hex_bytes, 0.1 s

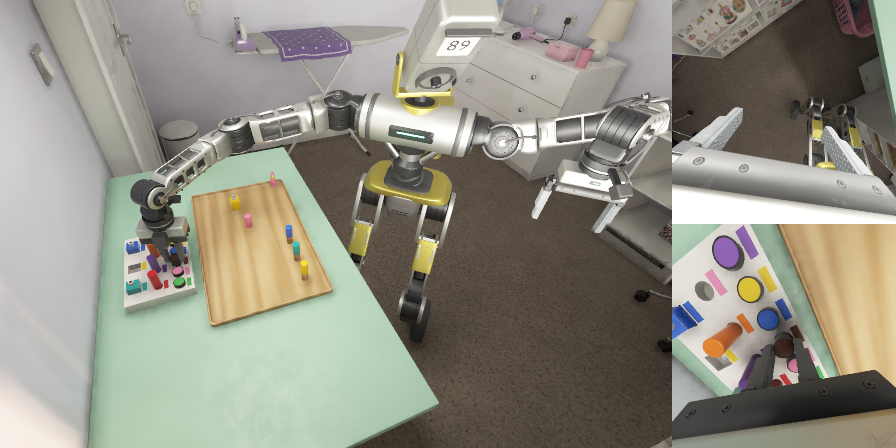R -414 724 660, 0 100 0, 99 0 13, 27. L 501 484 570, 0 100 0, -94 0 34, 110. Base. Camera 781, 2 67 74, 100 -3 0

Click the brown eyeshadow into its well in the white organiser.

80080080D800800800FD6800800800800800800000800800800
